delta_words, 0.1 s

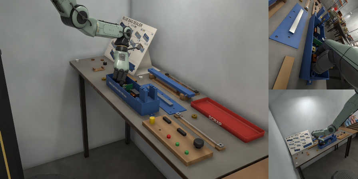R -65 645 1424, -20 98 7, 10 10 -99, 5, tips 20 39 148, 21 73 149, 8 53 76, -14 52 69. Base. Camera 671, 1 43 90, 100 -2 0

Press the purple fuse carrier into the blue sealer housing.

R right 3 up 1 near 3 tipnear 1 ccw 2 open 1t499501499i500502500m500500500r500500500
